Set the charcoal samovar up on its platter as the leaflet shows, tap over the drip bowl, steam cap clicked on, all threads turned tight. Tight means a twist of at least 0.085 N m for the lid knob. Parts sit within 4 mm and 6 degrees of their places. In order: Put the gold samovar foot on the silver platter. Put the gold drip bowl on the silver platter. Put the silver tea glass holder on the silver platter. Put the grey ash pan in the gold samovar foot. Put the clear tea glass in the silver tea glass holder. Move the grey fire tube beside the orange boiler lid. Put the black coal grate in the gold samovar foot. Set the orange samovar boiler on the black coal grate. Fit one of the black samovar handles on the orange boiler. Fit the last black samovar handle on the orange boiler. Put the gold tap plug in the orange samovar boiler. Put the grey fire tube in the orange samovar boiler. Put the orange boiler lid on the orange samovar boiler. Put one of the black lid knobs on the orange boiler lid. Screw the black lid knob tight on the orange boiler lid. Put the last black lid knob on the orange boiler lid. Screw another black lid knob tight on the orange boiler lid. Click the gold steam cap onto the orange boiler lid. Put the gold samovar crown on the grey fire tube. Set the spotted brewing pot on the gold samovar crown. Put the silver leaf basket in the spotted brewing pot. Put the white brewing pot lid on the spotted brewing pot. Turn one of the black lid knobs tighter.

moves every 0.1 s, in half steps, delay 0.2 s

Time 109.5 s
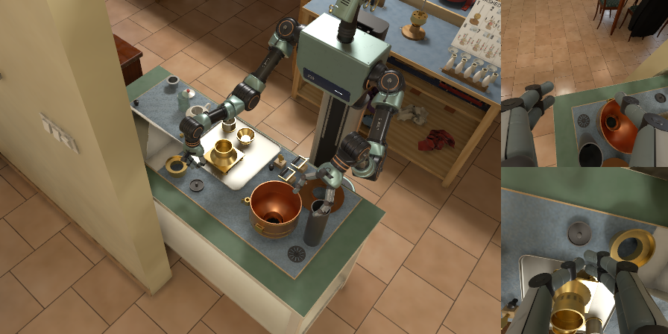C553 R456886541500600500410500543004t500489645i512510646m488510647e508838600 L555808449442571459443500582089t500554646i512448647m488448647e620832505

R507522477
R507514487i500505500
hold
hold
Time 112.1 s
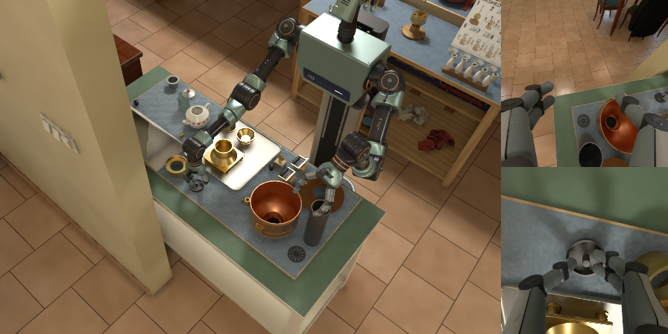C553 R456907536500600500410500543022t500480645i512519647m488519647e507832595 L555808449442571459443500582089t500554646i512448647m488448647e620832505

Rt500505500i500494500m500495500
Rt500505500i500494500m500495500
Rt500505500i500494500m500495500
Rt500505500i500494500m500495500
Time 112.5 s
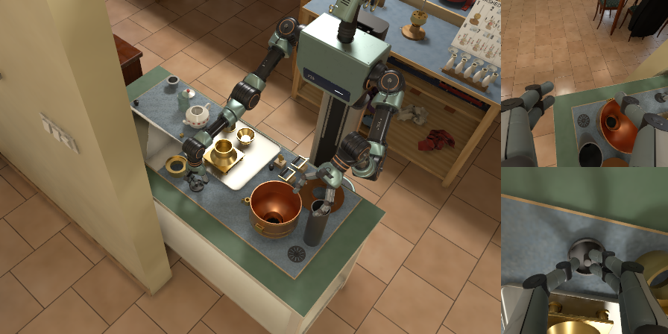C553 R456907536500600500410500543012t500485645i512514647m488514647e508832595 L555808449442571459443500582089t500554646i512448647m488448647e620832505

Rt500505500i500499499m500495500
Rt500505500m500495500
Rt500501499i500497499m500499499
Rt500502498i500494498m500498498
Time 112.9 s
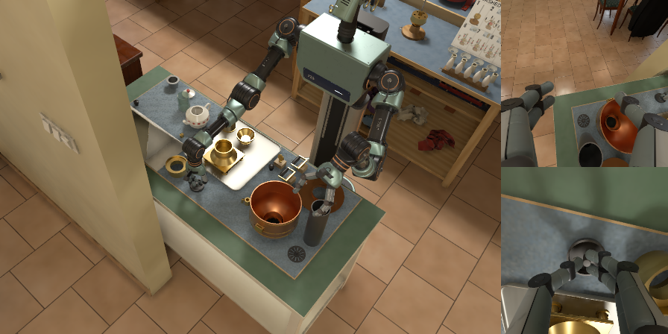C553 R456907536500600500410500543002t500490646i512510647m488509647e508832595 L555808449442571459443500582089t500554646i512448647m488448647e620832505

hold
Rt500504499i500495499m500497499
hold
hold
hold
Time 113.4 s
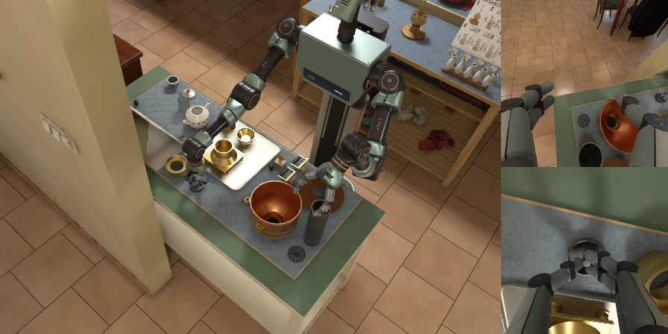C553 R456907536500600500410500543001t500490646i512508647m488508646e508832595 L555808449442571459443500582089t500554646i512448647m488448647e620832505

R502478504
R500456504
R499434506
R495418511
R491406513
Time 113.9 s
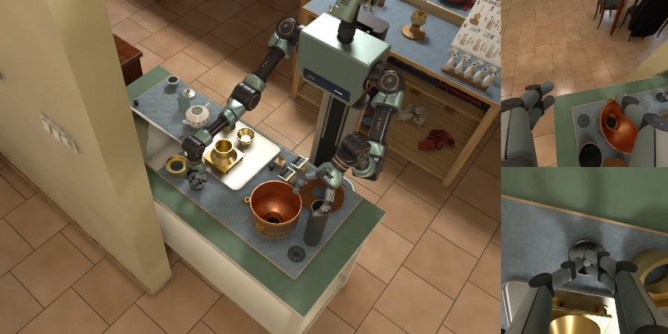C553 R456901536500600500410500543000t500490646i512508647m488508646e508834596 L555808449442571459443500582089t500554646i512448647m488448647e620832505

R491404513t500504498
R493416509
R497440506
R498466504
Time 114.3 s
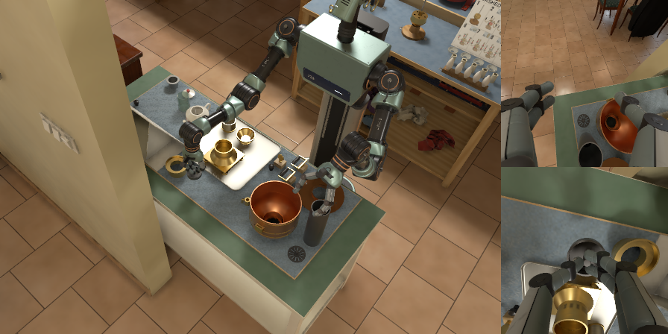C553 R454881538500600500410500543000t500491646i512508647m488508646e507833597 L555808449442570459443500582089t500554646i512448647m488448647e620832505

R500486504
hold
hold
hold
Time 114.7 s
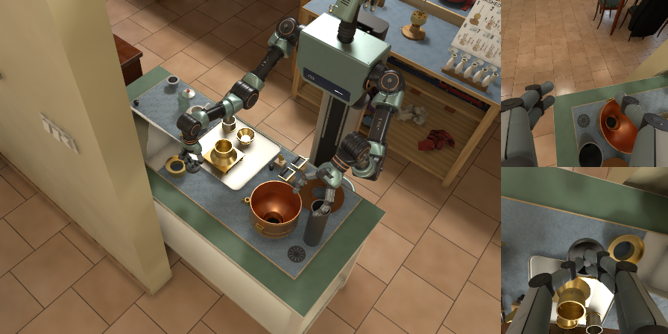C553 R453876539500600500410500543000t500491645i512508647m488508647e506832597 L555808449442571459443500582089t500554646i512448647m488448647e620832505

hold
R502498502
R500500500
hold
hold
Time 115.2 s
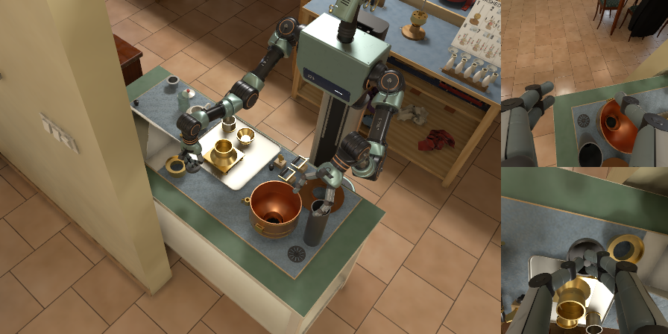C553 R453876538500600500410500543000t500491645i512508647m488508647e506832597 L555808449442571459443500582089t500554646i512448647m488448647e620832505

R502496504
hold
B497500500
B486502500
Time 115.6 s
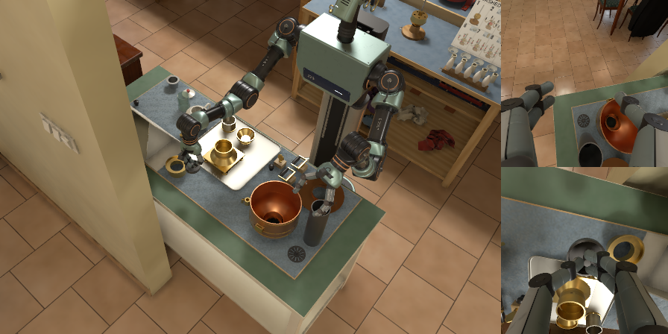C553 R453876538500600500410500543000t500491645i512508647m488508647e506832597 L555808449442571459443500582089t500554646i512448647m488448647e620832505

B471504499
B458505499
B448506499
B444507500
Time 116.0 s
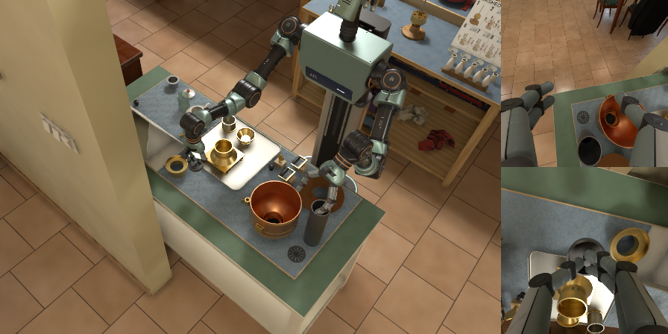C553 R460877545501600501410500543000t500491645i512508647m488508647e514833605 L562809456442571460443500582089t500554646i512448647m488448647e629833513

B442508499
B447507499
B455506499
B468504500
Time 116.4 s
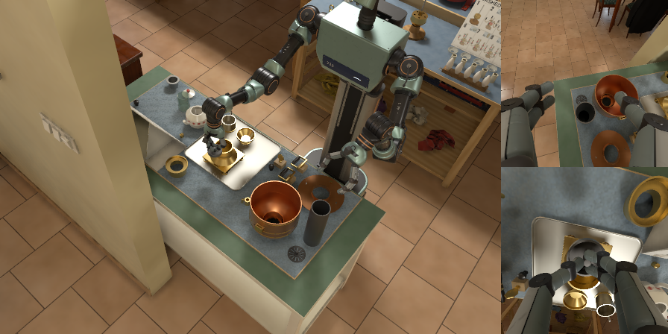C553 R480876564500600500410500544000t500491645i512508647m488508647e532832621 L582808474442570460443500582089t500554646i512448647m488448647e646832529

B482502500
R496502496
hold
hold
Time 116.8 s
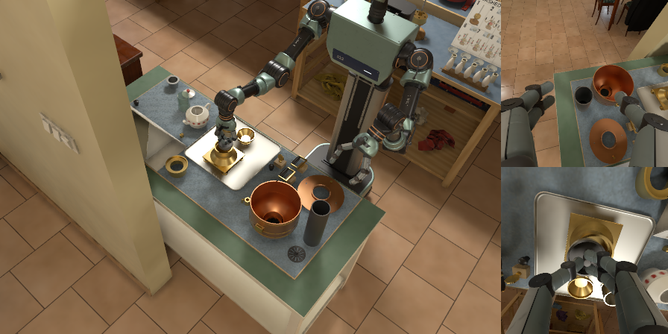C553 R487875570500600500410500544000t500491645i512508647m488508647e539831627 L589808481442570460443500582089t500554646i512448647m488448647e653832536

hold
hold
hold
hold
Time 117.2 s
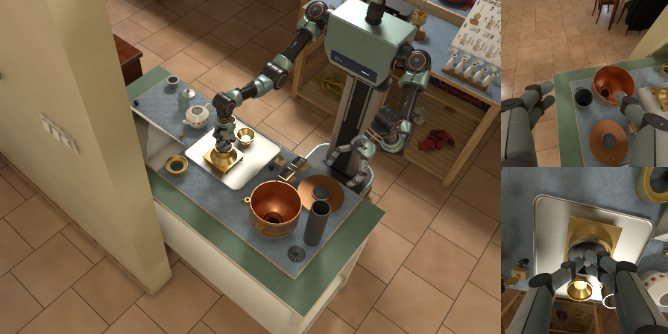C553 R486876569500600500410500544000t500491645i512508647m488508647e539832627 L587808480442570460443500582089t500554646i512448647m488448647e653833535

hold
hold
hold
R498508520
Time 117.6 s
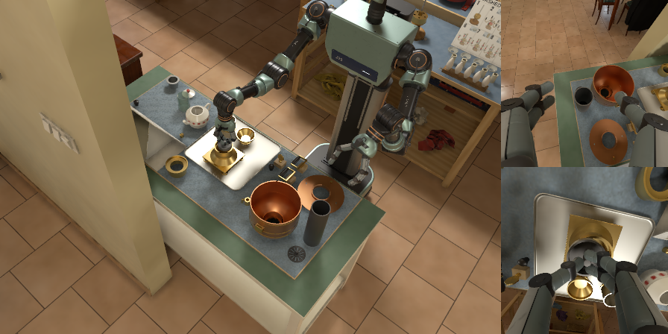C553 R486876569500600500410500544000t500491645i512508647m488508647e539832627 L588808480442571460443500582089t500554646i512448647m488448647e653833536

R494520537
R493516529
hold
hold
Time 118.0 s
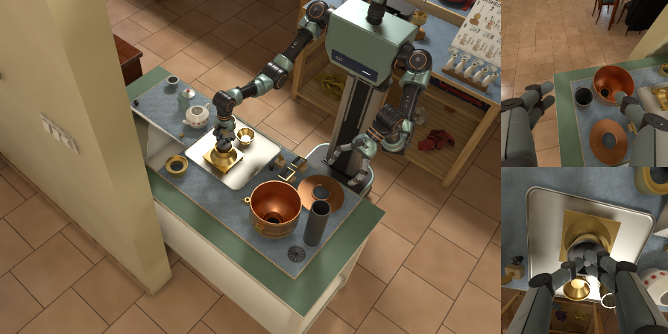C553 R485879574500600500410500544000t500491645i512508647m488508647e539835631 L588808480442570460443500582089t500554646i512448647m488448647e653832535

hold
hold
hold
R502500504
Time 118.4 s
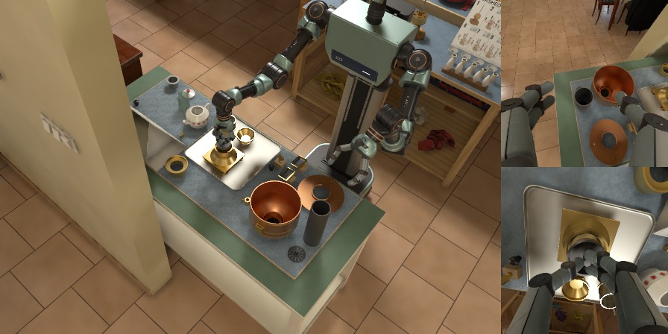C553 R485879574500600500410500544000t500491645i512508647m488508647e539835631 L588808480442571460443500582089t500554646i512448647m488448647e653832536

R502504504500500502500
R502508504498498502500
R502508504498498502500
R502510504
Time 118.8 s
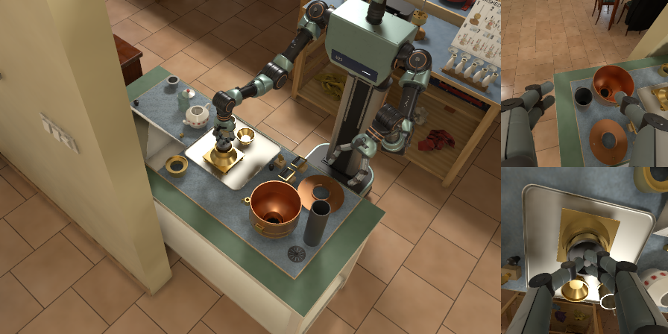C553 R485881574499600500410500543000t500491645i512508647m488508647e539836631 L588808480442571460443500582089t500554646i512448647m488448647e653832536

R502508502
R500508502
R500508502
R502508504
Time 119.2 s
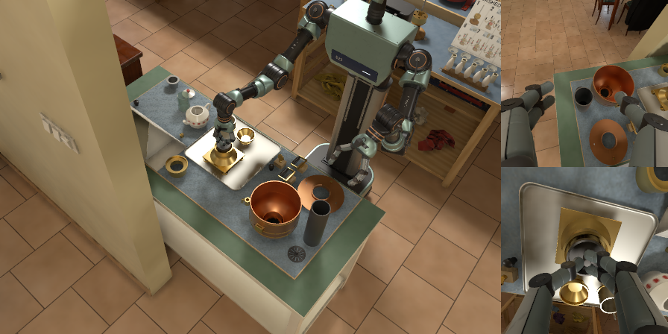C553 R485883574499600500410499543000t500491645i512508647m488508647e540837632 L588808480442571460443500582089t500554646i512448647m488448647e653832536

R502508504
R502508502
R502508502
R502508502
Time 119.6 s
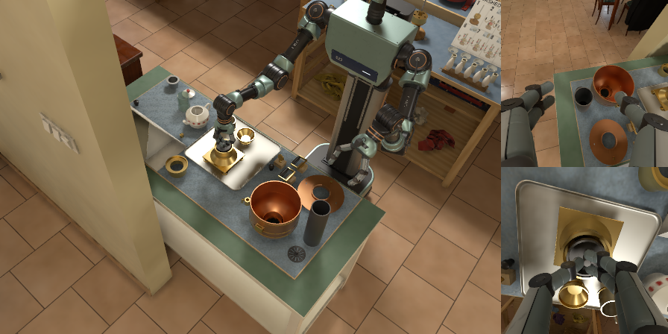C553 R485886574499600500410499543000t500491645i512508647m488508647e540838632 L588808480442571460443500582089t500554646i512448647m488448647e653832536

R502508502
R502508502
R500508504
R500506504
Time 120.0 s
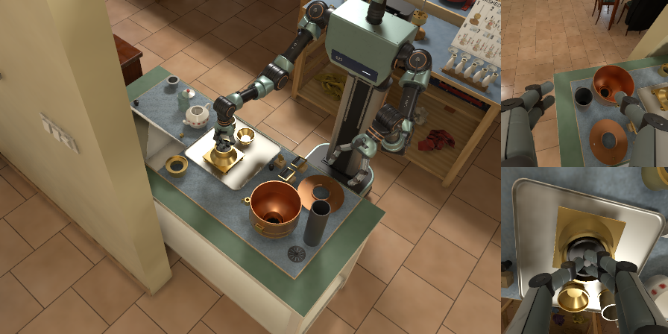C553 R485888574499600500410499543000t500491645i512508647m488508647e540838632 L588808480442571460443500582089t500554646i512448647m488448647e653832536

R502508502
R502508502
R502508502
R502508502
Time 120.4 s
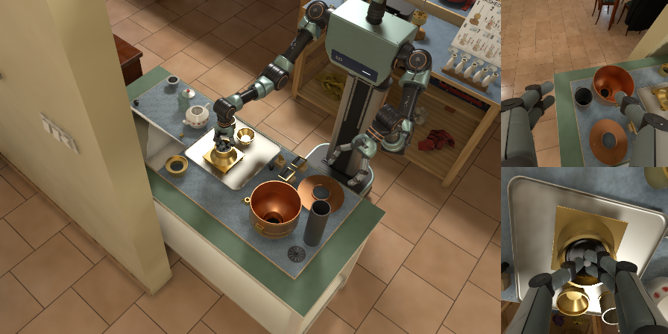C553 R485891574499600500410499543000t500491645i512508647m488508647e540838632 L588808480442571460443500582089t500554646i512448647m488448647e653832536

R502508502
R502508504
R502508504
R500504502
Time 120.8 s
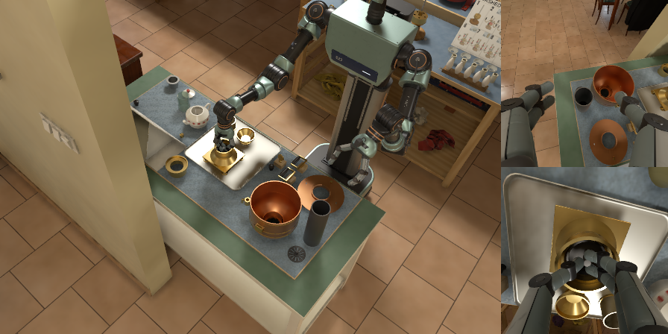C553 R485893574499600500410499543000t500491645i512508647m488508647e541839632 L588808480442571460443500582089t500554646i512448647m488448647e653832536

R502502502
hold
hold
R500498502
hold
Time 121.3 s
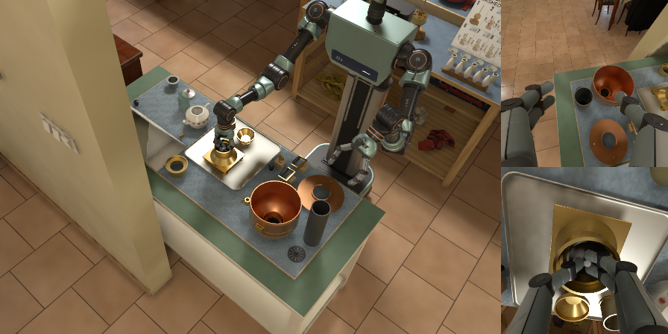C553 R485893574499600500410499543000t500491645i512507647m488508646e540838632 L588808480442570460443500582089t500554646i512448647m488448647e653832536

hold
R502498502
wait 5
Rt500502499i500498499m500498499
Rt500499500i500501500m500501500
Rt500496500i500504500m500503500
Rt500496500i500505500m500504500
Rt500495500
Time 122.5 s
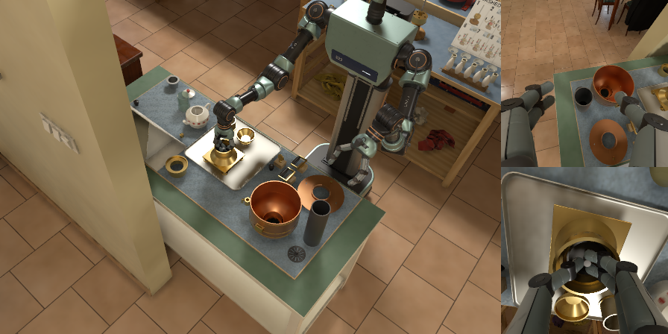C553 R485893574499600500410499543001t500490645i512509647m488509646e540838632 L588808480442570460443500582089t500554646i512448647m488448647e653832536

Ri500504500m500505501
R502482504t500493502i500504500
R502460504t500492502i500506500m500506501
R502442504500502502500i500503500
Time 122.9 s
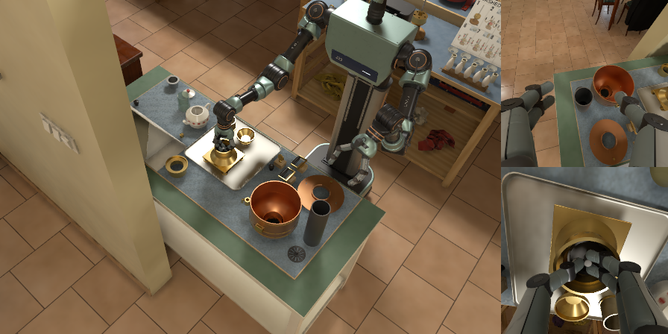C553 R485893574499600500410499543004t500490644i512511646m488510646e540838632 L588808480442571460443500582089t500554646i512448647m488448647e653832536

R502434504498502502500i500502500
R494446519496504502500t500499500i500502501m500502500
R479464543496506502500t500499500
R467482562496506500500t500497500i500504500m500504500
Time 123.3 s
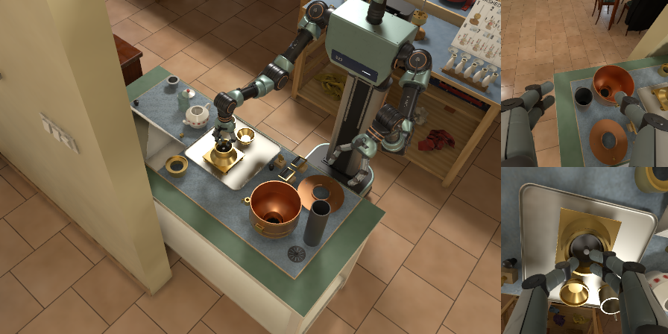C553 R484880575497600498410498544016t500483646i512515646m488515647e540839633 L588808480442570460443500582089t500554646i512448647m488448647e653832536

R460494573494506501500t500499500i500501500m500501500
R459500577494506503500t500495500i500505500m500506500
R459500577494506503500t500499500i500501500m500501500
R458500575494506503500t500493500i500507500m500507500
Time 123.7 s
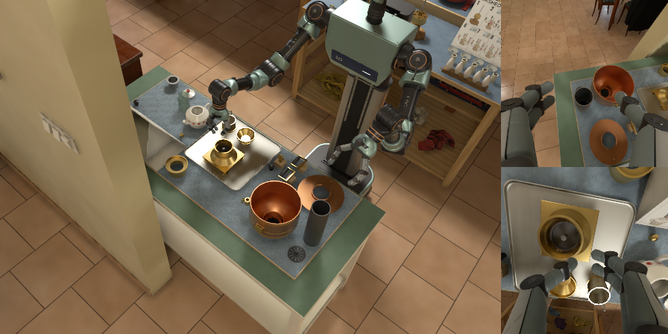C553 R477878588496600495412499548020t500481646i512518647m488518647e536841642 L588808480442571460443500582089t500554646i512448647m488448647e653832535

R459500577494506503500t500499500i500501500m500501500
R461500577494506503500t500493500i500508500m500508500
R461500577494508505500t500499500i500501500m500501500
R460498575496508504500t500492500i500508500m500508500
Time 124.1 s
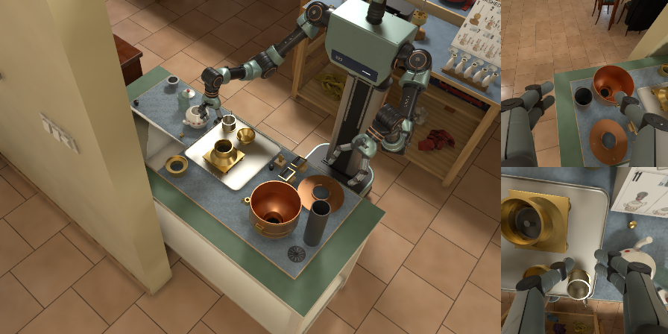C553 R468878604494599491415499552029t500476646i512522647m488523647e530844658 L588808480442571460443500582089t500554646i512448647m488448647e653832535

R460498575496506502500t500499500i500501500m500501500
R459500577494506503500t500492500i500508500m500508500
R460500575494506503500t500499500i500501500m500501500
R459500577494506505500t500492500i500509500m500508500
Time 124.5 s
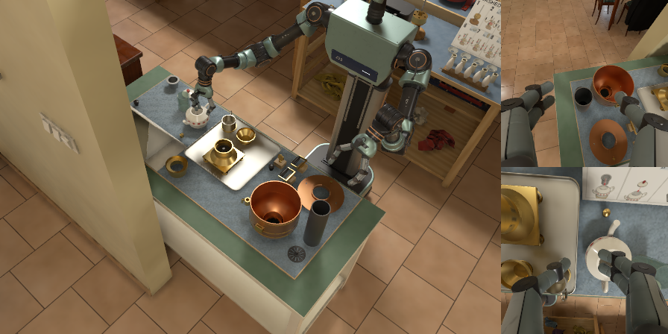C553 R457879623490599487418499557041t500470646i512528647m488529647e524841677 L588808480442571460443500582089t500554646i512448647m488448647e653832536

R460500575494506505500t500499500i500501500m500501500
R462498575494506505500t500492500i500508500m500508500
R462498575496506502500t500499500i500501500m500501500
R461500577496506502500t500491499i500509499m500509499
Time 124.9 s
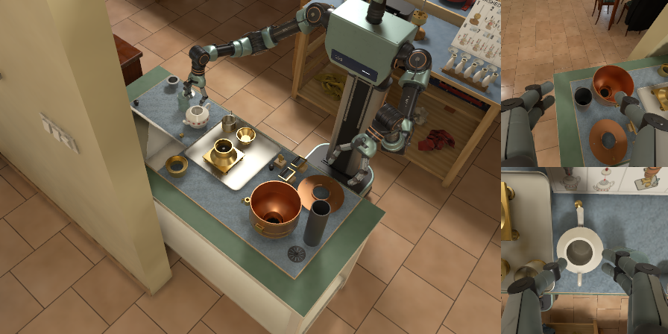C553 R447879639487598484421499561052t500465646i512534647m488534647e522835691 L588808480442571460443500582089t500554646i512448647m488448647e653832536

R460500575494506505500t500499499i500501499m500501499
R465498566494506505500t500492500i500508500m500508500
R474498553496506504500i500506500m500506500
R486498534t500495500
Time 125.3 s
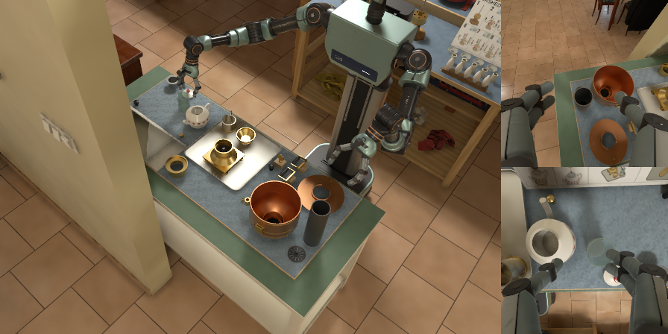C553 R438880655484597481423500564063t500459645i512539647m488539647e520829700 L587808480442571460443500582089t500554646i512448647m488448647e653832536

hold
R502496502
hold
hold
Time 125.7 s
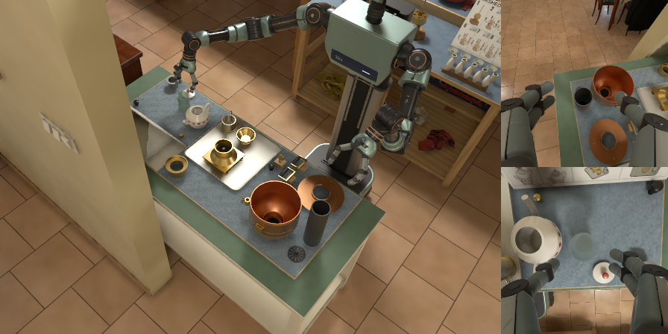C553 R436880659483597481424500566073t500454645i512545647m488545647e520828701 L587808480442571460443500582089t500554646i512448647m488448647e653832536

hold
R504498500
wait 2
R499522492
R492548485
R490556485500498498500
R493550489
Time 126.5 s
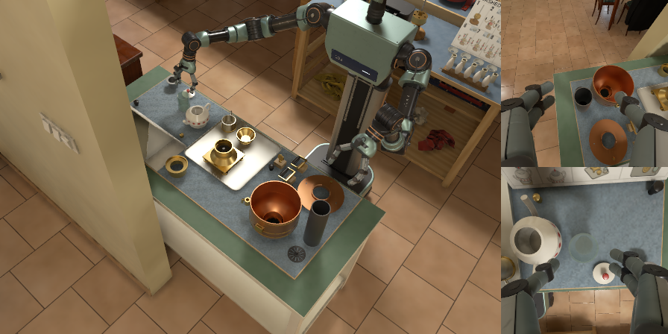C553 R435883658483597480424500566073t500454645i512545647m488545647e520830697 L588808480442570460443500582089t500554646i512448647m488448647e653832536

R497536492
R500524496
R500510498
hold
